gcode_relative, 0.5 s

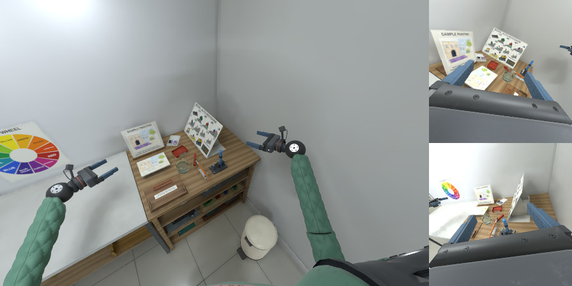R 730 -353 370, 75 64 -18, 64 -77 -6, 110. L 760 418 285, 69 -72 -11, -70 -70 14, 110. Base. Camera 141 -15 930, 72 -15 -68, -20 -98 0

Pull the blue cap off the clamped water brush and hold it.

T1 G91 G1 X-0.9 Y0.4 Z0.8 A-0.1 B0.1 C0.0 S110.0
T2 G91 G1 X-0.8 Y0.3 Z0.5 A-0.1 B0.1 C0.0 S110.0
M100 (base) 75.5 86.7 -2.5
